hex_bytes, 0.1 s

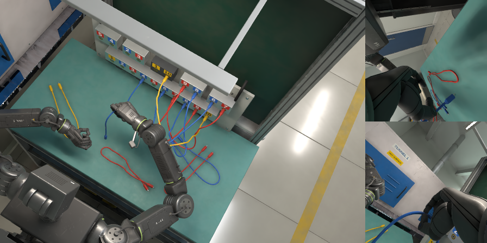R -90 1414 602, -58 68 45, -51 -73 46, 0, tips 15 30 90, 16 44 92, 5 38 53, -8 36 47, -18 35 43. L -186 1594 544, 81 51 29, -27 -12 96, 14, tips 14 -21 91, 14 -58 91, 5 -36 62, -8 -34 56, -18 -32 50. Base. Camera 1710, 12 92 37, 99 -13 0

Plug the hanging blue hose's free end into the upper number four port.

800800800800800800FF5800800800800800800800800800800800800800800800800800800800800800D3F800800800800800800800800800800800800800800800800800800
